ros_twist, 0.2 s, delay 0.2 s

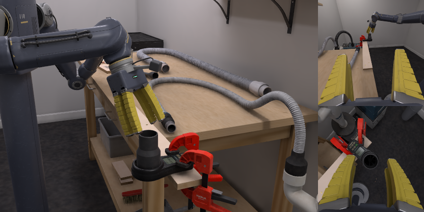R 648 -574 154, 39 -22 -89, -48 -87 0, 80. L 407 175 250, 28 -96 -7, -95 -29 11, 110. Camera 733 -1341 478, -6 94 -33, 100 7 0

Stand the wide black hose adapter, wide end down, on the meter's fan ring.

right_twist: {linear: {x: -0.065, y: 0.034, z: 0.148}, angular: {x: 0.00, y: 0.01, z: 0.00}}
right_gripper: {position: 0.105}
left_twist: {linear: {x: 0.000, y: 0.000, z: 0.000}, angular: {x: 0.00, y: 0.00, z: 0.00}}
left_gripper: {position: 0.110}
